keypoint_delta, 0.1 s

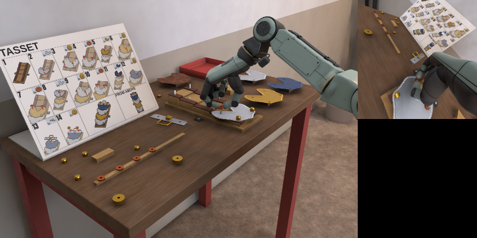R 120 433 969, 0 100 0, -98 0 19, 3, tips 22 38 129, 25 69 131, 8 53 78, -13 51 69. Base. Camera 1277, 0 43 90, 100 1 0

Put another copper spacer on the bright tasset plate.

R500502500496500501504500499t501504498i501496498m500500500r500500501
